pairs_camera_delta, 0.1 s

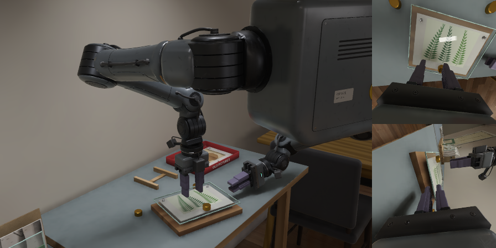R 162 212 1339, -82 38 -42, -19 -89 -42, 15. L 20 204 1206, 2 95 32, 83 -19 53, 42. Base. Camera 682, -1 -95 -32

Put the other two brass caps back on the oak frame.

R: position x=+3 y=-14 z=-2 rotation rx=+3.0 ry=+1.5 rz=-4.6 grip=+27 | L: position x=-26 y=-2 z=+4 rotation rx=-0.4 ry=-23.7 rz=-8.0
